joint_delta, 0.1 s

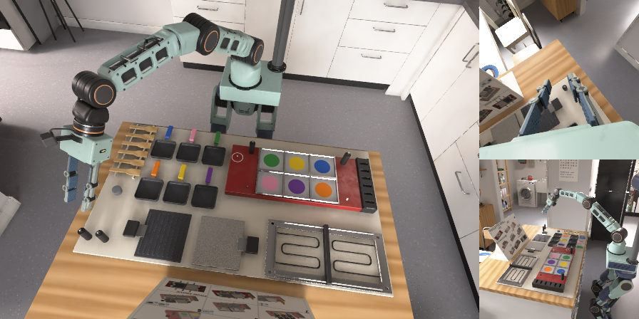R joints 23 49 -8 41 12 53 -11, 771 -340 251, 57 -21 -79, -34 -94 1, 42. Torso joints 353. Base. Camera 1036 79 892, -57 -5 -82, -13 99 4

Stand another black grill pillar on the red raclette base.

R534539544504528444422500 B500500500
